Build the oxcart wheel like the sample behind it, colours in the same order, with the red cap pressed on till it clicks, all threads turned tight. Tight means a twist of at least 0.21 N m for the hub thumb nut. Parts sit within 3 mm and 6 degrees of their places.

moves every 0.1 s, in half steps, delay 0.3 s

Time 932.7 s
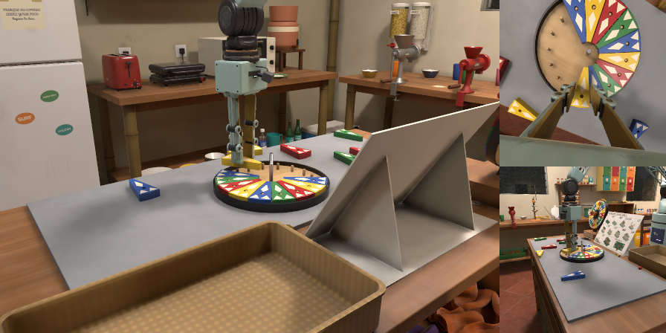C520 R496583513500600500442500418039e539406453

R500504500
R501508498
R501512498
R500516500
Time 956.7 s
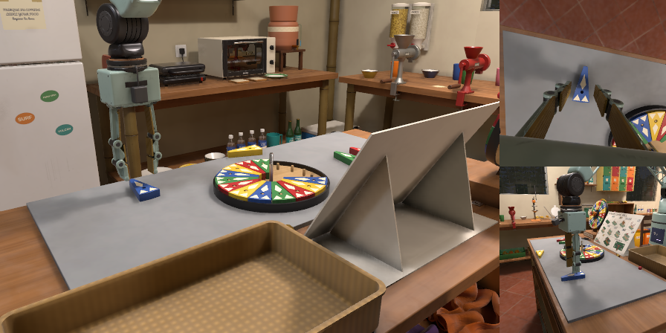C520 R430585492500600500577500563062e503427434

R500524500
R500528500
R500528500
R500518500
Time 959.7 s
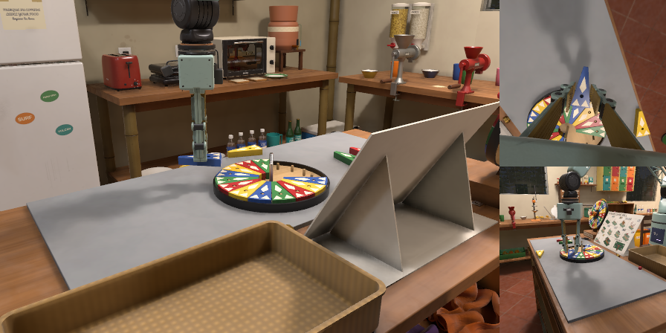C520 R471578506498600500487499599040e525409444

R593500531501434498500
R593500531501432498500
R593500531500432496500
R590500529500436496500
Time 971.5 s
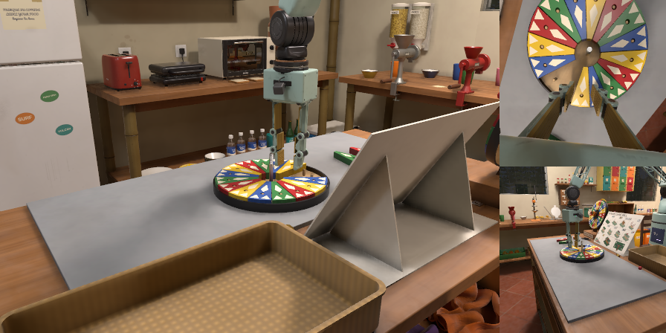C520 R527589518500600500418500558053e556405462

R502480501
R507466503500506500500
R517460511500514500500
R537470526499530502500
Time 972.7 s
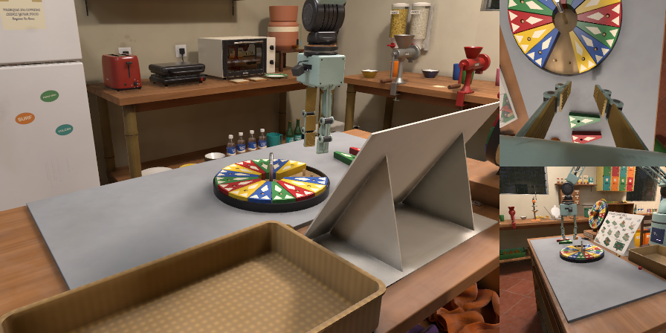C520 R550581533499600499471501596062e574402468

R596500562503576497500
R590500560503572497500
R584502555501568496500
R564512540501552498500
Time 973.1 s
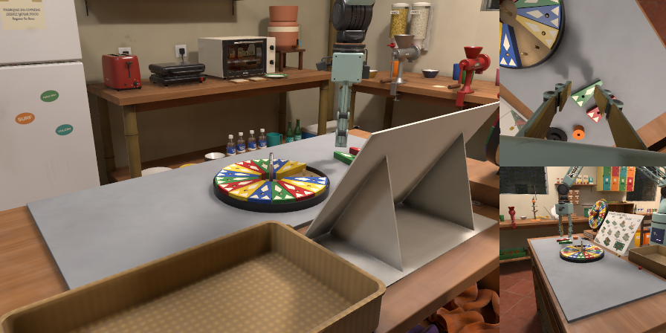C520 R571581547499600499530501595062e588406474

R541520527503534499500
R520520514503516497500
R505516504503504497500
hold
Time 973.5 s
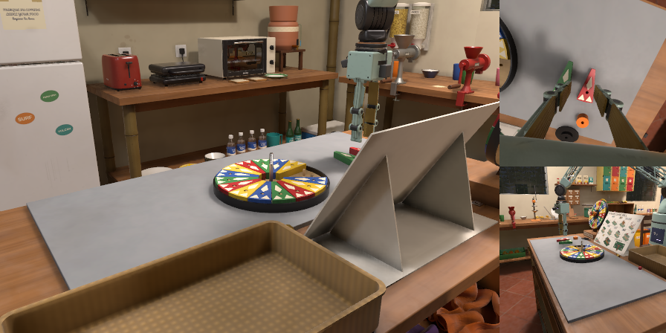C520 R588582559499600499572502570062e600411480

R498502499
hold
hold
R500504500
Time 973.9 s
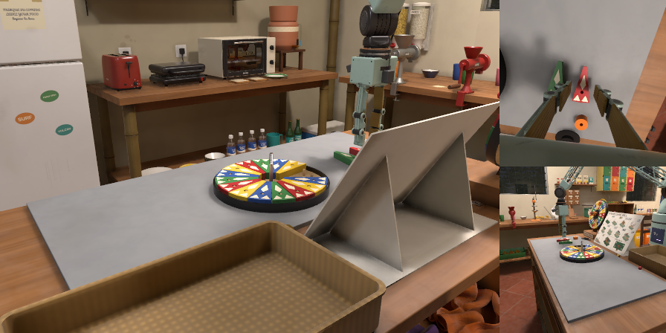C520 R591586560499600500577501564062e601414482

R500508500
R500518500
R500524500
R500528500
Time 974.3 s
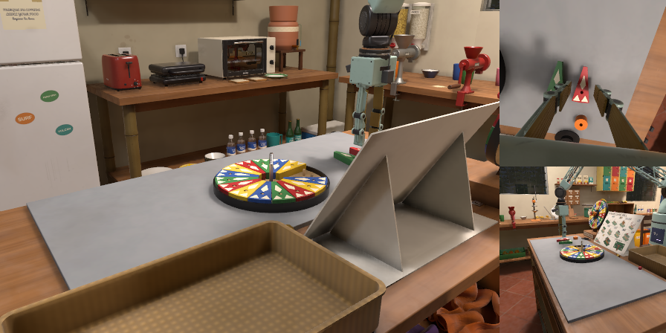C520 R591586560500600500577500564062e601413482

R500526500
R500518500
R500510500
hold
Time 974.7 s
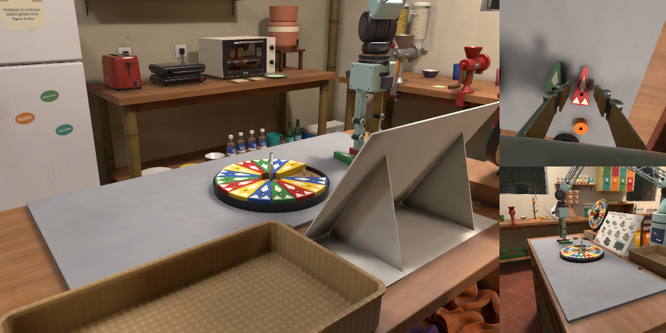C520 R591590561500600500577500564062e601417484

hold
hold
R500500500500500500466
hold
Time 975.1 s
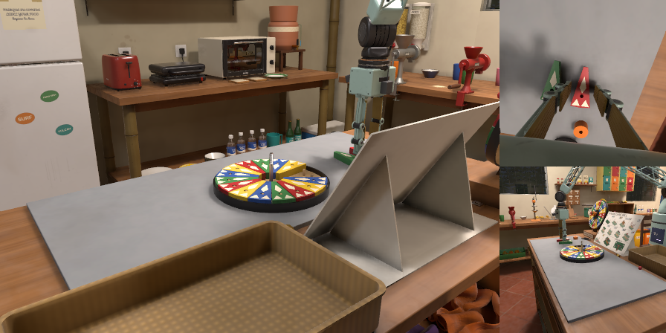C520 R591593560500600500577500564062e601419484

hold
hold
hold
hold
hold
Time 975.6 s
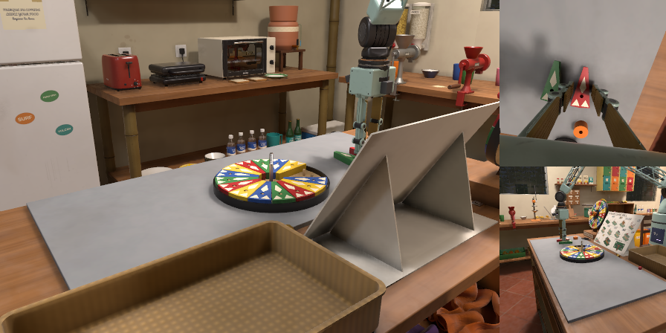C520 R591593560500600500577500564042e601418484

hold
R500492500
R498478499
R492454493500494500500
R481438484498486499500
R458440464498470499500
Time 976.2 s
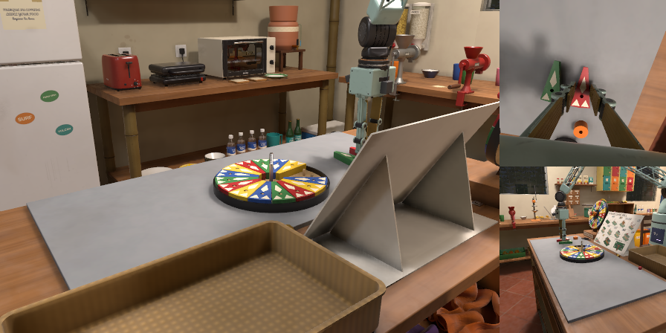C520 R591593561500600500577500564039e601418484

R433454445498454499500
R412476428498440499500
R401492418498432499500
R399500414496430499500
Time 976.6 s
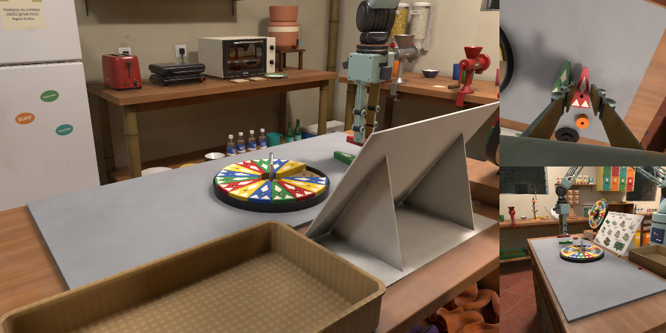C520 R587581557499600501568500573039e598409478

R400500415496430500500
R400500417495428502500
R398502416497428503500
R401498418497432503500
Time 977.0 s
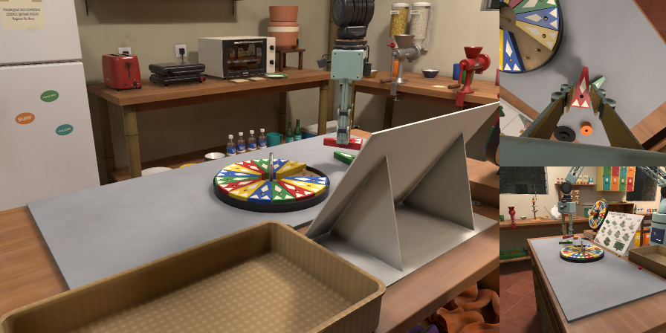C520 R566578540501600502526498597039e584400469

R410500423497438501500
R430502442496450500500
R451504461495466502500
R476512480497484503500
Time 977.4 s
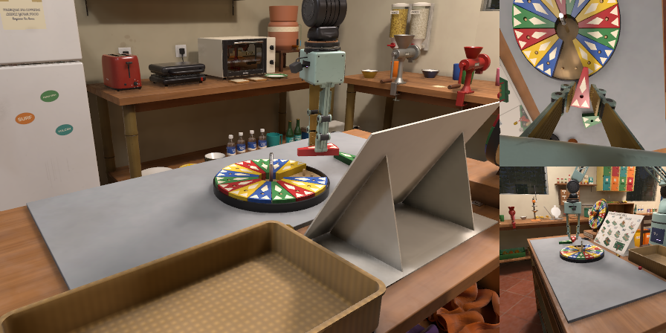C520 R544578521501600502472499596039e569395460

R494522493499494504500
R500524500
R501518503
R499510502
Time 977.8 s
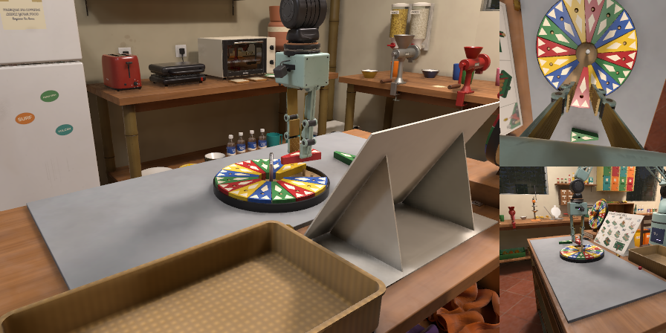C520 R533579512501600501447500585039e560394456

R500502500
hold
hold
R500502500
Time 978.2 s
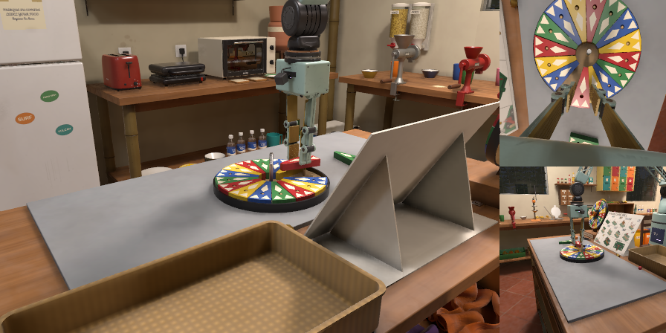C520 R533583512500600500446500584039e560397458

R500504500
R500508500
R500512500
R500516500
